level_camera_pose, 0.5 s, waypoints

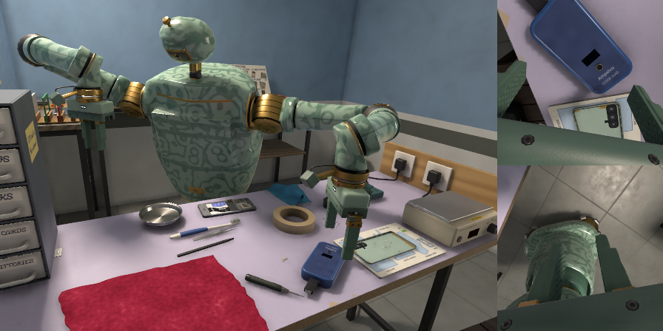R -412 249 799, -1 100 0, -96 -1 29, 32. L 203 341 534, -1 100 -2, -3 2 100, 104. Base. Camera 419, 2 34 94, 100 -5 0
R397562450499600500404499529032 L551585384499600498497502600104 B500500500

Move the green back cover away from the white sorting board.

L584584402500600499454501589104
